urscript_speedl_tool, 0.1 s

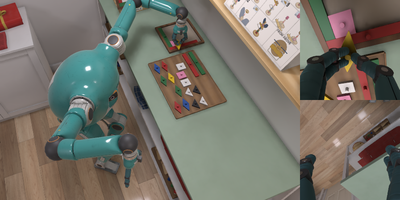R -92 1196 473, 0 100 0, 26 0 96, 126, tips 0 -75 146, 12 74 147, -12 74 147. L 171 1370 1399, 0 100 0, 100 0 6, 2, tips 0 10 145, 12 -10 146, -12 -9 146. Base. Camera 1443, -1 82 57, 100 1 0

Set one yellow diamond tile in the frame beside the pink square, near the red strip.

speedl(in_tool([0.000, 0.000, 0.000, 0.00, 0.00, 0.00]), a=5) # right
rq_move(0) # right
set_thumb([0.000, 0.000, 0.000]) # right
set_index([0.000, 0.000, 0.000]) # right
set_middle([0.000, 0.000, 0.000]) # right
speedl(in_tool([0.192, 0.043, 0.015, 0.01, -0.02, 0.14]), a=5) # left
rq_move(254) # left
set_thumb([0.000, 0.000, 0.000]) # left
set_index([0.000, 0.000, 0.000]) # left
set_middle([0.000, 0.000, 0.000]) # left
set_base([0.000, 0.000, 0.00])
